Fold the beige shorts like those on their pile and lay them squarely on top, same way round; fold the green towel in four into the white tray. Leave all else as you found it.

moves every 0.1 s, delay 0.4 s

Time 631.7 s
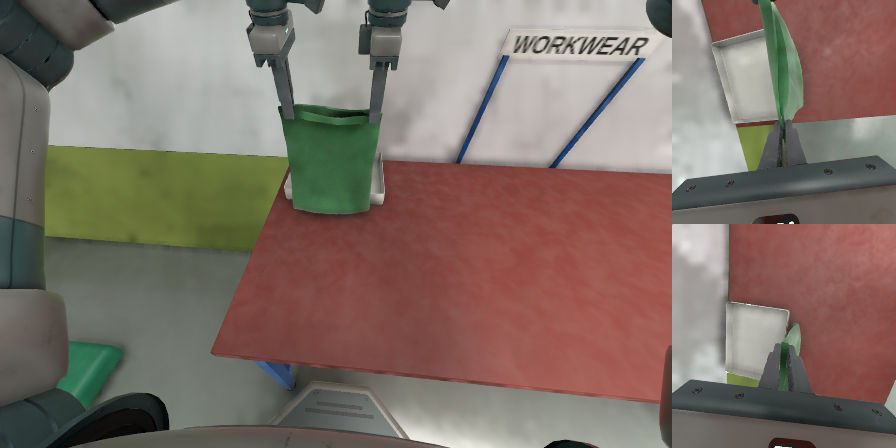C547 R524556385502598517491517402012e586495316 L474556390501598518491518402007e406509329 E505547

hold
hold
hold
R501499503501499500500 L500499503
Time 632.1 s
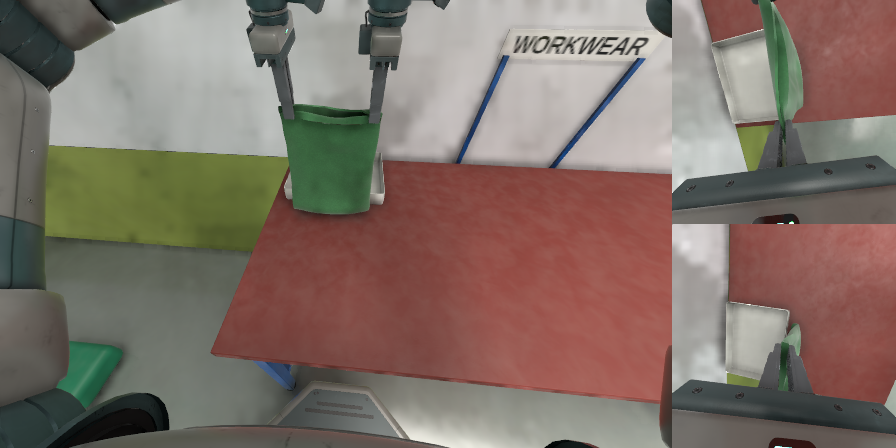C547 R524556385502598517491517402012e586495316 L474556390502599517491517402007e406510329 E505547

R501499508 L501499507
R501500512502499500500 L501500511501500500500
R501501514502500500500 L502501513502500500500
R502501514502500500500 L501501515
R502501515503500500500 L502501515502500500500
R503502517503500500500 L502502517503500500500
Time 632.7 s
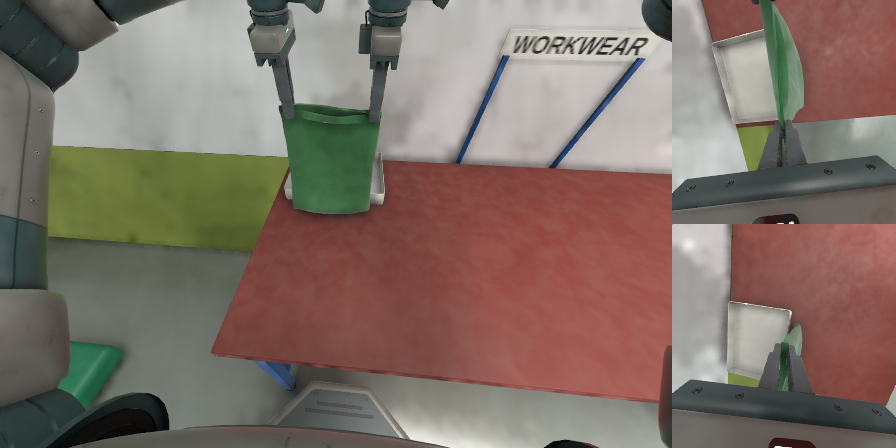C547 R524556388502598518492518402012e585496316 L474556392502598517491517402007e408510330 E505547

R503503518503500500500 L503503518503500500500e510503504
R503504519503500500500 L502504519503500500500
R502505519503500500500 L502504519503500500500
R503506520504500499500 L503505520504500500500
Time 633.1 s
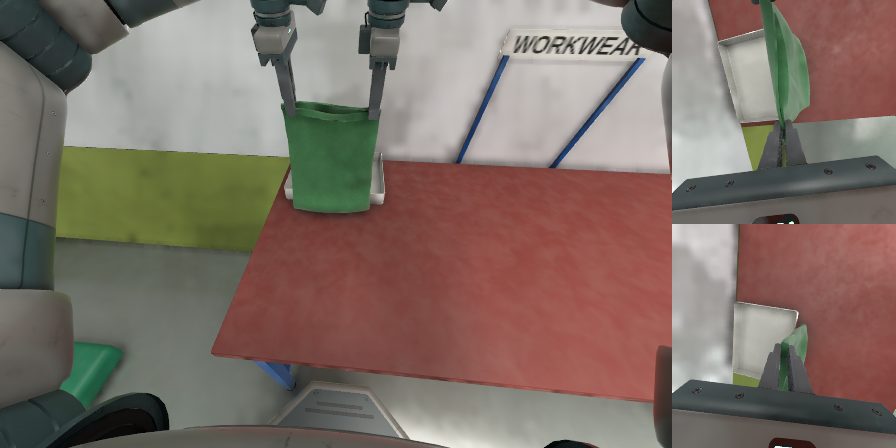C547 R525557393502598521491521403012e583498318 L475557398502598520491520402007e410511331 E505547

R503507520504500499500 L503507520504500500500
R503509521505500499500 L503510520504500499500
R503512521504500500500 L502512521504500499500
R502513521505500500500 L502514521505500500500
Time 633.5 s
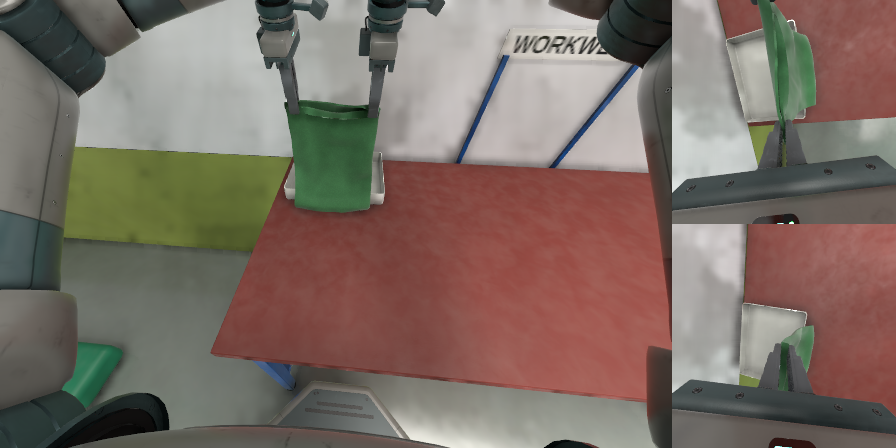C547 R525559401502597524491524403012e580500320 L475559405502597523491523403007e413512333 E505547

R502514520505500500500 L502514521505500500500
R503516519505500499500 L503516519505500500500
R503517519504500500500 L503517519505500499500e506511506
R503518519504500500500 L502518518505500499500
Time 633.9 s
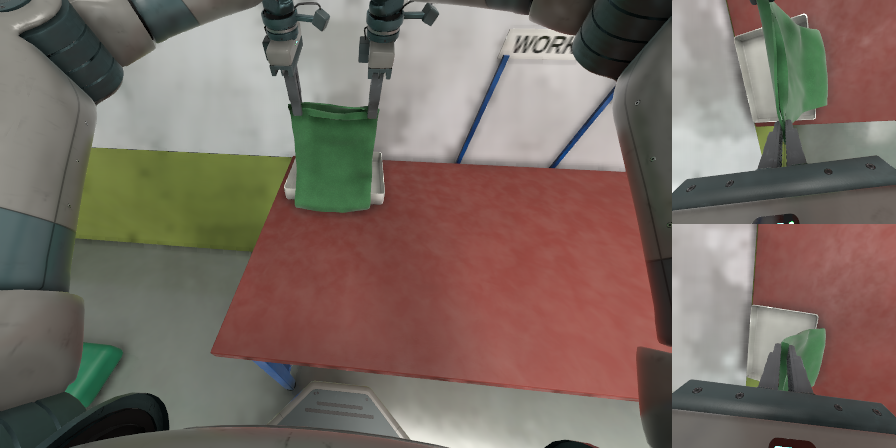C547 R526563408502596529491529405012e578504323 L476563413503596527491528404007e416516335 E505547

R502519518504500500500 L502518518505500500500
R502519518505500499500 L502519518504500500500
R502519518505500499500 L502519519505500500500
R502518519505500500500 L502518519505500499500
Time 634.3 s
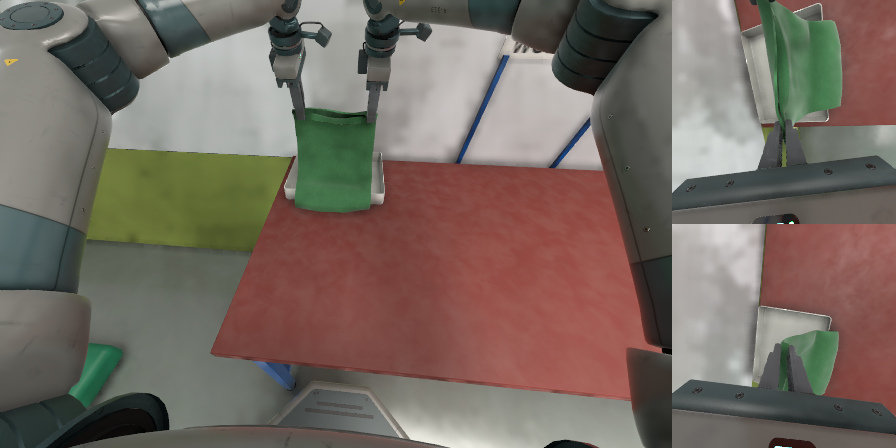C547 R527570416503594533491533406012e577509325 L477570420503595532491533406007e417519337 E505547

R503517519504500500500 L502518519505500499500
R503517519504500500500 L502517519505500499500
R503516519504500499500 L503517519504500500500
R503516519504499499500 L503516519504500500500
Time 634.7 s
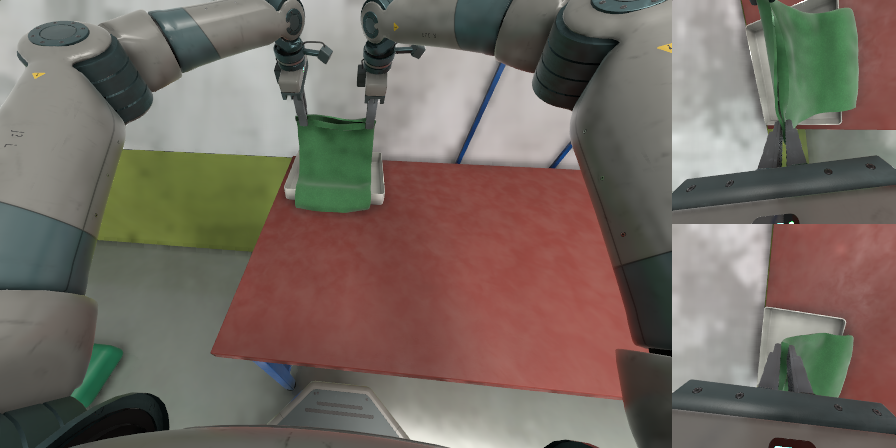C547 R527577423503592538492538408012e575514327 L477577427503593537491537407007e419524339 E505547

R502515519504500500500 L502515519504500500500
R502514519504500500500 L502514519505500500500
R502513518504500500500 L502512518505500500500
R503511518504500499500 L502511519
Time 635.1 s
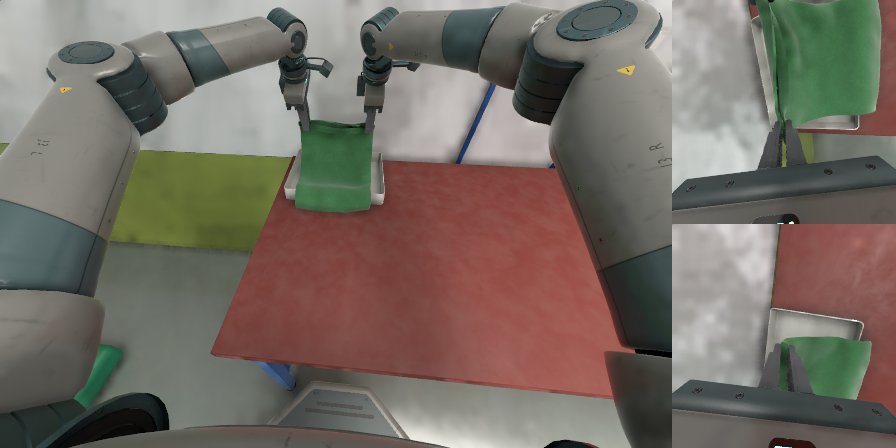C547 R528583430504591542492542410012e573519330 L478584434504591541491541409007e422529340 E505547

R503511518504500499500 L502510518504500499500
R503509518504500499500 L503509518504500499500e517510504
R503508517504500500500 L502508517504500500500
R502505516504500500500 L502506517504499500500
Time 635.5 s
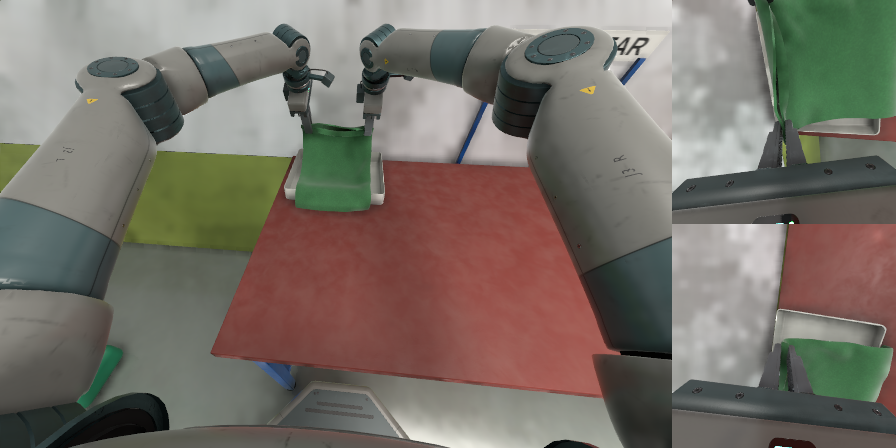C547 R528588437504589546492546411012e569525332 L479589442504589544491545411007e426533342 E505547

R502504515 L502504516504500500500
R502504515503500500500 L501504514504500500500
R501504513503500499500 L501503513
R502503511503500499500 L502503512503500500500
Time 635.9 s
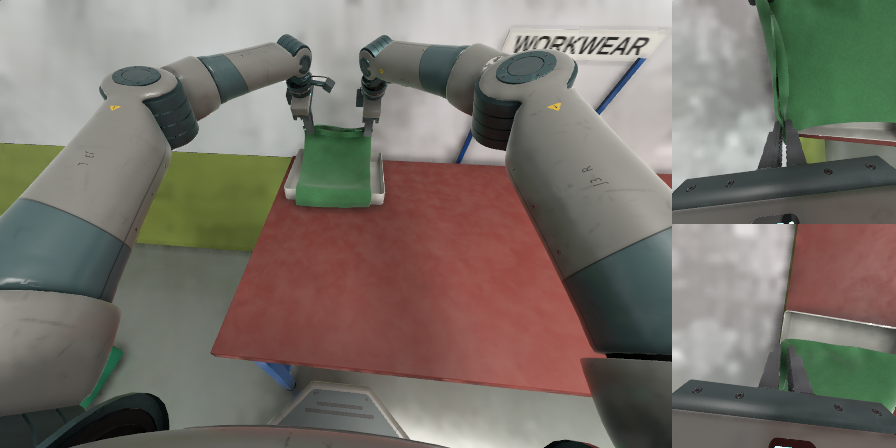C547 R529592444504587549492549413012e564531333 L479592448505588548492548413007e431536343 E505547

R502501509 L502501510
R502500505502500500500 L502500506
L501499502502500500500
hold
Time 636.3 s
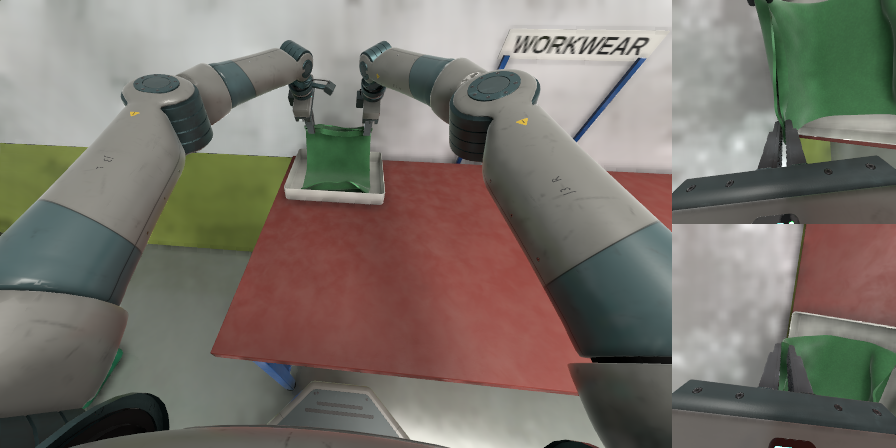C547 R529593450505586552492552415012e557536334 L480594454505586550492550414007e436539344 E505547

hold
hold
hold
hold
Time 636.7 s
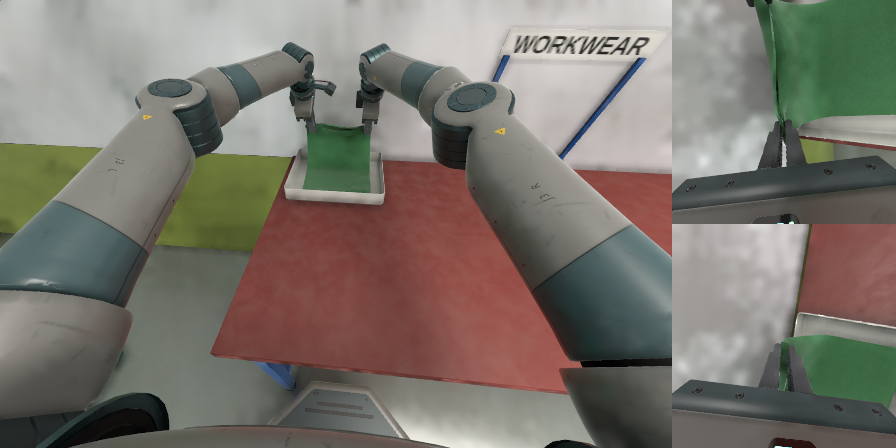C547 R529594452505585553492553416012e553539334 L480595456505586552492552415007e438540344 E505547

hold
hold
L500498497
hold
L500498498
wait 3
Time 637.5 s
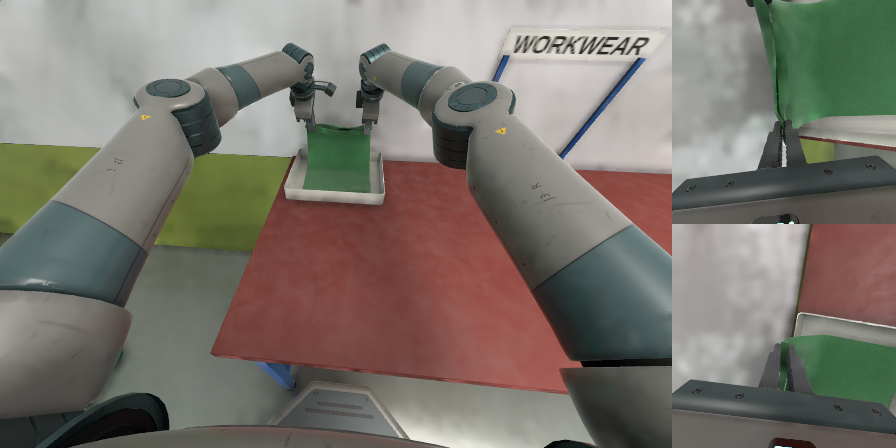C547 R529594452505585553492553416012e553538334 L480594456505585552492552415007e437540344 E505547

hold
R501499492 L500498494
R501499488499500500500 L500499490
R501499484 L499499486500500500500
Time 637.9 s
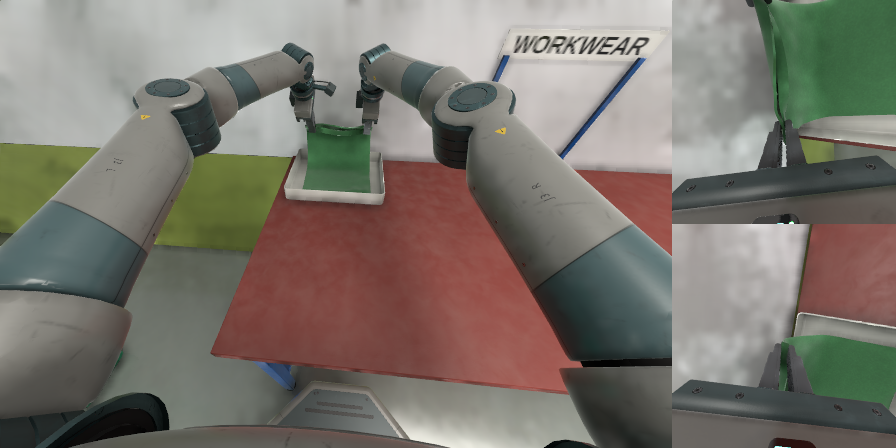C547 R529594452505585553492553416012e553538334 L480594456505585552492552415007e437540344 E505547

R501500482498500500500 L500499484499500500500
R500501481498500500500 L499499482
R500501480498500501500 L500500481499500500500
R501502480497500501500e513490497 L499501480498500500500
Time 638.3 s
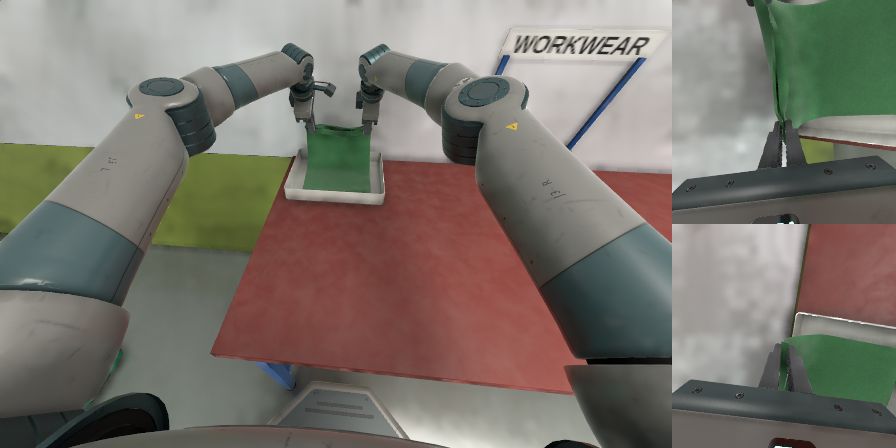C547 R529594450505585553492553415012e558536334 L480595453505585552492552415007e434539344 E505547

R500502479e512491498 L499501480
R500502479497500500500 L499501480498500500500e490496498
R500504479497500500500 L499502480498500500500
R500505480 L499505480498500500500
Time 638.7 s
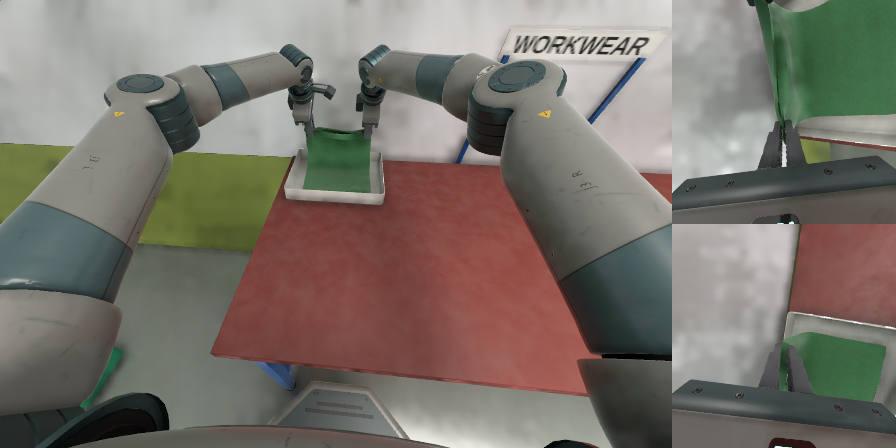C547 R529595444505586551492551414012e566531333 L480595447505586551492551414007e427538343 E505547

R500508481498500500500 L499508480498500500500
R500512481498500500500 L499512481498500500500
R501515482497500500500 L499515481498500500500
R500517482 L500518481498500500500
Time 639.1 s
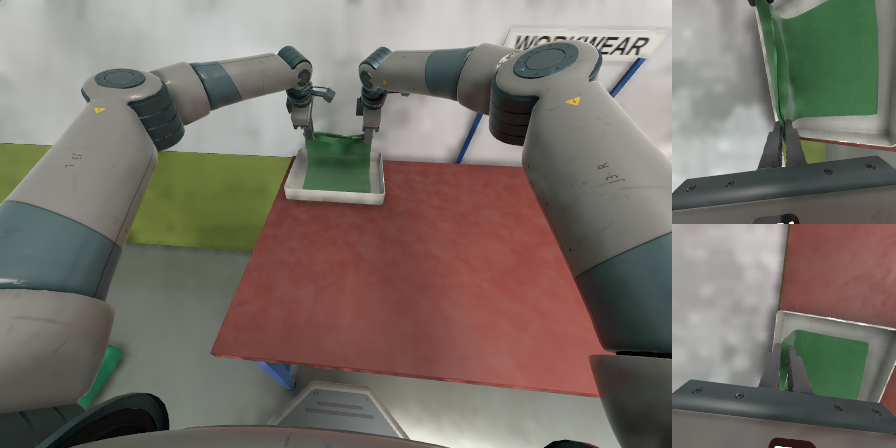C547 R529596437505587548492549413012e571527332 L479596441504587549492549413007e422536342 E505547

R500519482498500501500 L500519481498500500500
R500519482498500501500 L500519481498500500500
R500519482 L500519481498500500500
R500518482497500500500 L500519481498500500500
